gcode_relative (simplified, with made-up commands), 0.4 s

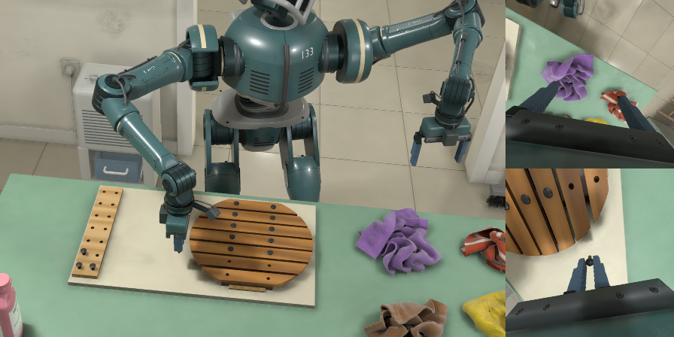R 516 -324 874, 0 0 -100, 97 -25 0, 14. L 437 338 1018, 0 0 -100, 0 100 0, 110. Base. Camera 1766 -457 2218, -73 18 -66, 18 98 6

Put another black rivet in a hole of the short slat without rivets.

T1 G91 G1 X20.7 Y88.7 Z-2.6 A0.0 B0.0 C0.0 S6.7
